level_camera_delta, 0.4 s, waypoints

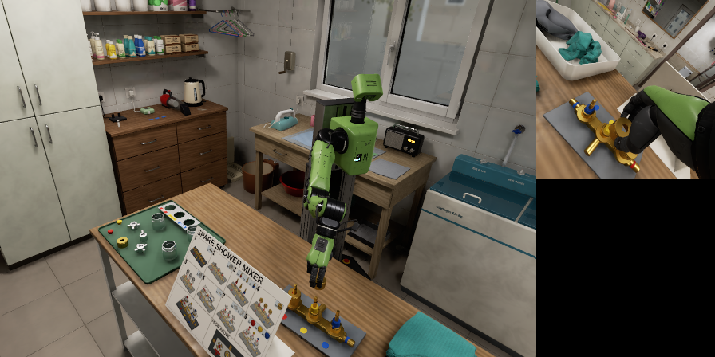R 189 787 817, 0 100 0, -44 0 -90, 35, tips 15 21 124, 23 71 125, 6 72 125, -10 43 56. Base. Camera 1775, 2 47 88, 100 -3 0

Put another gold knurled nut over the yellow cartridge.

R500499501500500500485t501516496i499492498m501492498r500500500 B525500482
